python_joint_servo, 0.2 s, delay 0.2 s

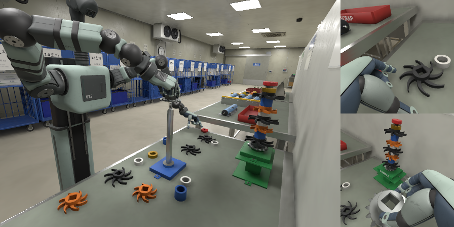R joints 131 30 58 92 27 -16 -5, 577 -18 334, -10 61 -79, 99 14 -2, 25, tips 12 14 105, 12 64 106, 5 38 53, -9 36 47. L joints 122 30 -23 101 -30 27 20, 547 411 67, 43 -44 -79, -70 -71 1, 60, tips 13 11 103, 13 -88 104, 5 -37 62, -9 -34 55. Torso joints 682. Base. Camera 858 -573 437, -43 86 -27, 89 46 4
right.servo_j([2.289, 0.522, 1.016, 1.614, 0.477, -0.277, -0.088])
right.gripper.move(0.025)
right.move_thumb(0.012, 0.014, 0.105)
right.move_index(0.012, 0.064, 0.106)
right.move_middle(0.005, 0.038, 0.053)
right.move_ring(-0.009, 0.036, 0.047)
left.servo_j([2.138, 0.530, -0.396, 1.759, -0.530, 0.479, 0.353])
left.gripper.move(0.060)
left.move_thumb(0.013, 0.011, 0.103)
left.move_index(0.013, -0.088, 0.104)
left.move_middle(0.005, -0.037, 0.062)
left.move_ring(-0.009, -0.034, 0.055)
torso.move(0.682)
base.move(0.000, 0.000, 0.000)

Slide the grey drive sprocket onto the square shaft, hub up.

right.servo_j([2.252, 0.506, 1.012, 1.667, 0.448, -0.199, -0.075])
right.gripper.move(0.009)
right.move_thumb(0.014, 0.034, 0.101)
right.move_index(0.014, 0.045, 0.101)
left.servo_j([2.125, 0.521, -0.375, 1.717, -0.502, 0.456, 0.386])
left.move_thumb(0.013, 0.010, 0.103)
left.move_index(0.013, -0.089, 0.104)
